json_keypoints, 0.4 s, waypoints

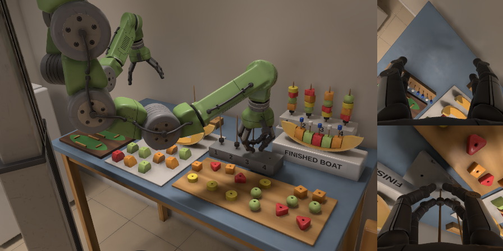R 532 -154 79, 7 22 -97, -96 26 -1, 10, tips 18 -14 146, 18 12 146, -18 15 146, -18 -16 146. L 362 478 175, 15 14 -98, 94 -31 10, 126, tips 18 74 147, 18 -74 147, -18 -74 147, -18 74 147. Base. Camera 37 -910 583, 31 85 -43, 92 -38 -8
{"right": {"points": [523.3, -180.6, 195.8, 546.5, -157.9, 79.3, 517.2, -149.8, 79.0], "thumb": [18.4, -14.4, 145.5], "index": [18.4, 12.0, 146.0], "middle": [-18.4, 15.4, 146.3], "ring": [-18.4, -15.7, 146.1]}, "left": {"points": [344.6, 461.5, 292.2, 431.4, 455.6, 181.9, 293.4, 501.4, 167.6], "thumb": [18.4, 74.0, 146.6], "index": [18.4, -74.1, 146.5], "middle": [-18.4, -74.1, 146.5], "ring": [-18.4, 74.1, 146.5]}, "base": [0.0, 0.0, 0.000]}

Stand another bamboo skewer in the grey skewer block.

{"right": {"points": [523.7, -179.9, 177.2, 546.0, -157.7, 60.4, 516.7, -149.6, 60.3], "thumb": [18.4, -14.3, 145.5], "index": [18.4, 11.9, 146.0], "middle": [-18.4, 13.2, 145.7], "ring": [-18.4, -13.6, 145.5]}, "left": {"points": [344.2, 462.0, 291.6, 431.0, 456.1, 181.3, 293.0, 501.8, 167.0]}, "base": [0.4, 0.2, 0.000]}
